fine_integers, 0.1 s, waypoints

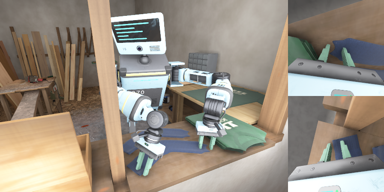R 684 -96 16, 24 -35 -91, -77 -64 4, 29. L 597 223 13, -1 -4 -100, -27 -96 4, 39. Base. Camera 1113 -136 477, -93 12 -34, 14 99 -3
68443,-9615,1614,26007,-12054,5485,2906,59695,22288,1324,30724,-4157,-92,3883,0,0,0

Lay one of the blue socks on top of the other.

68040,-9903,1315,26080,-12078,5450,1700,59480,21695,1024,30752,-4182,-209,1978,16,27,-8
